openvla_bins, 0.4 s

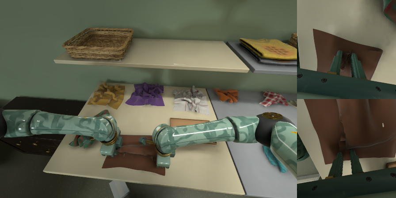R 58 273 529, 0 70 71, 8 -71 70, 18. L -156 242 559, 1 69 72, 10 -72 69, 22. Base. Head 6 46. Camera 1406, 0 -70 -72

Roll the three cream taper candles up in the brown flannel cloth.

128 128 129 128 128 128 0 128 127 129 127 128 128 14 128 128 128 128 128
